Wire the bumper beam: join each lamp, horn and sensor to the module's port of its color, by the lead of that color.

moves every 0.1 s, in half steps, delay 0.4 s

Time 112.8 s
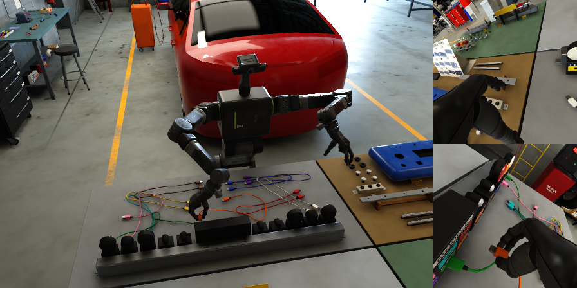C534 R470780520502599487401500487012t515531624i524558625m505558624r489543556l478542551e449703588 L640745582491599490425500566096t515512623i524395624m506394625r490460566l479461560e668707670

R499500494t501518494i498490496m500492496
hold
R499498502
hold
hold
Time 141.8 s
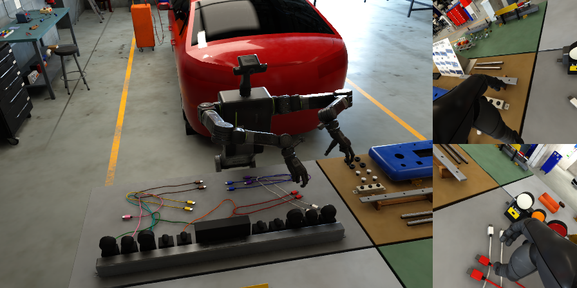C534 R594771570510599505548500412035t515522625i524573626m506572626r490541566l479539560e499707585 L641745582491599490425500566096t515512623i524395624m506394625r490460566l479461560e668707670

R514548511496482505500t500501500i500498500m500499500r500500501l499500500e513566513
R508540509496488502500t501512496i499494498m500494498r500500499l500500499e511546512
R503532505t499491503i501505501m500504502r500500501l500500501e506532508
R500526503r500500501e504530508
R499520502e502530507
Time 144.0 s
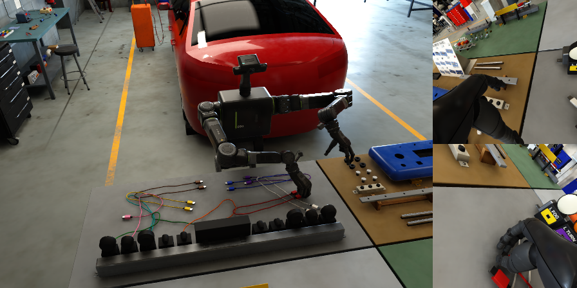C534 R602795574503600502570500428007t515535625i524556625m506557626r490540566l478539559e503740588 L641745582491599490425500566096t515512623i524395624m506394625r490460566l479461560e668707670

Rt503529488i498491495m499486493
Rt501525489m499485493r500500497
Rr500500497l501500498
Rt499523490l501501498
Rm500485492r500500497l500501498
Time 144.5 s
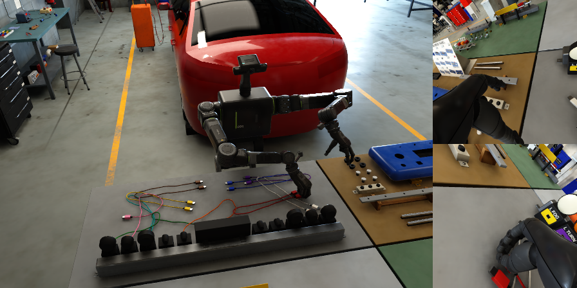C534 R602795574503600502570499428000t517539624i523549623m506557625r490540564l479539557e503740588 L641745582491599490425500566096t515512623i524395624m506394625r490460566l479461560e668707670

Rt498522490r500500497l500500498
hold
R497498500r500501497l500501498
R497492500
R503486503
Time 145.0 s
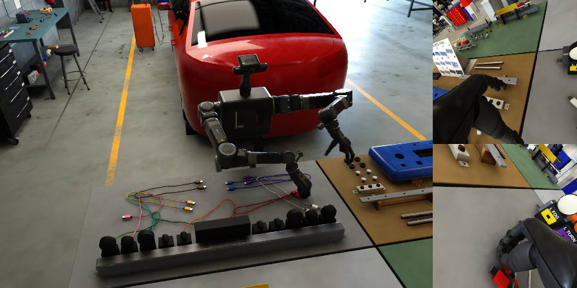C534 R602796574503600502570499428000t518540624i523550623m504556625r490540560l479540554e503740588 L641745582491599490425500566096t515512623i524395624m506394625r490460566l479461560e668707670

R513482506t497522490m502485493r499501499l500501499
R527484512
R540490515
R548494517t496522490m500484491r500502499
R551498516
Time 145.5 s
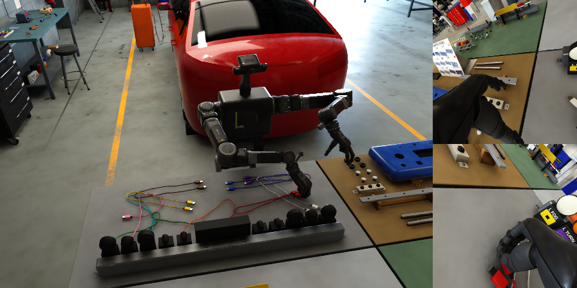C534 R603794574503600502569500428000t518541624i523550623m504556625r490541557l479541552e505739588 L641745582491599490425500566096t515512623i524395624m506394625r490460566l479461560e668707670

R545500514
R529506511t496521491i498493497m501483491
R515510507
R505510504
R499506502t496521490m503482490
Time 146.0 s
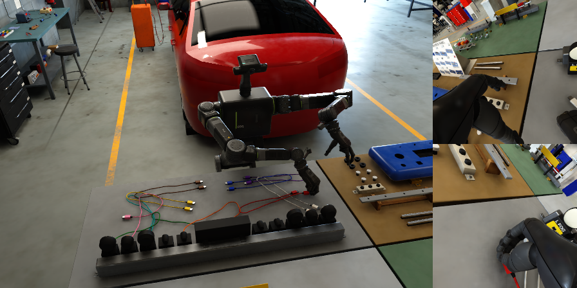C534 R614793577502600502570500428000t517541624i523549623m504557626r490543556l478542551e514738592 L641745582491599490425500566096t515512623i524395624m506394625r490460566l479461560e668707670

hold
hold
R499500502
Rt495522490m501483491
Rt496517493i499495498m501486493
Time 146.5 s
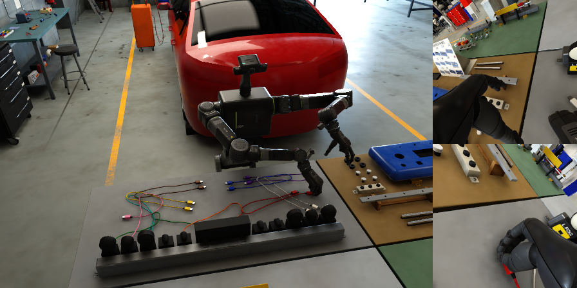C534 R617795578503600502569500428000t516540624i522549623m503557626r490543556l478542551e519739595 L641745582491599490425500566096t515512623i524395624m506394625r490460566l479461560e668707670

R499498502t498506498i500499499m501495498
R499496502t500499500i500501500m500501500
R499494502i500502500
R497492500t500499500i500502501m499502500
R496484502t500499499i500503500m499502499
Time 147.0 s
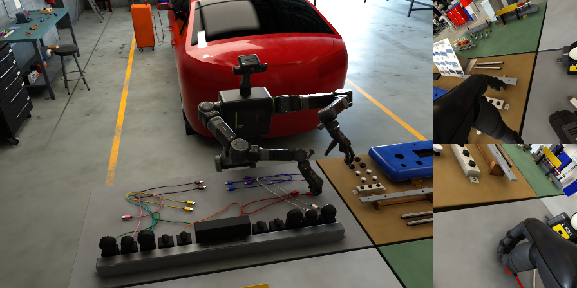C534 R617795578503600502569499428000t516539624i522548623m504557626r490543556l478542551e519739595 L641745582491599490425500566096t515512623i524395624m506394625r490460566l479461560e668707670

R494472501501502498500t500495500i500507501m500505500r500499501l500499501
R485462496503512497500t500489500i501515502m501511500r500499502l500498504
R475454490504522495500t499484500i501520502m502514500r500498506l500499503
R464450483506532492500t499485500i501518501m502513499r500499504l501499505e474490484
R460452482508536491500i500512500r500497504l501499504
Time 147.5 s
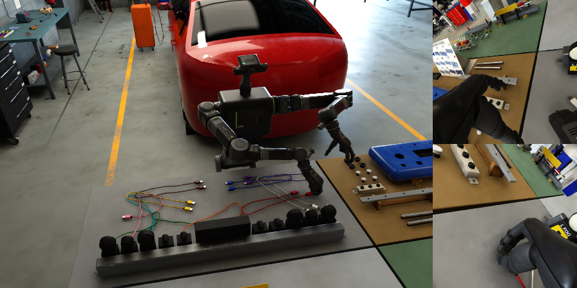C534 R617793578503600502569500428004t516536624i522551623m504560626r490543556l478542551e519738595 L641745582491599490425500566096t515512623i524395624m506394625r490460566l479461560e668707670

R464464483505532491500m501503500r500498503l501499504
R476474491502522494500i500502500r500499503l500500502e489482491
R488486498503510497500l500500502
hold
R497498500500500500500r500501501
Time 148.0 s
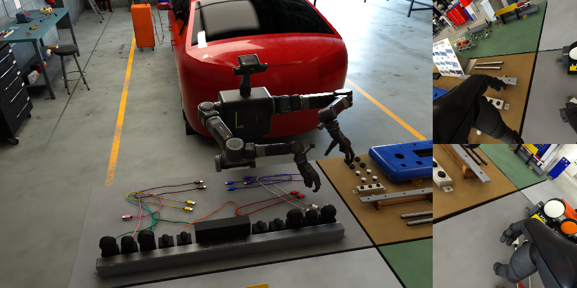C534 R610782575510599505550500413042t515518624i523575625m506576625r490540562l479539557e513735591 L641745582491599490425500566096t515512623i524395624m506394625r490460566l479461560e668707670

Rr500501501
Rr500501501
Rr500500501
hold
R497492503
R497486503
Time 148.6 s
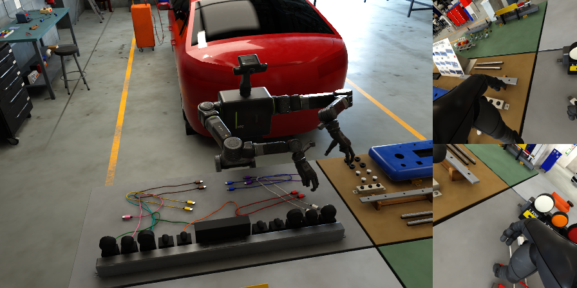C534 R608780574512599506544500410044t515517624i524576625m506576625r490540565l479539560e511733589 L641745582491599490425500566096t515512623i524395624m506394625r490460566l479461560e668707670

R494480501
R488478498
R475486495500502500500
R464498493500504500500
R454510490500506500500
R451516490500506500500
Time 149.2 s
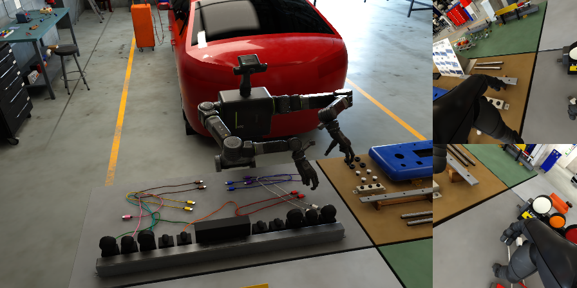C534 R608777573512599505544499410044t515517624i524576625m506576625r490540566l479539560e511731589 L641745582491599490425500566096t515512623i524395624m506394625r490460566l479461560e668707670

R460514492500504500500
R473510495
R486504499500502500500
hold
hold
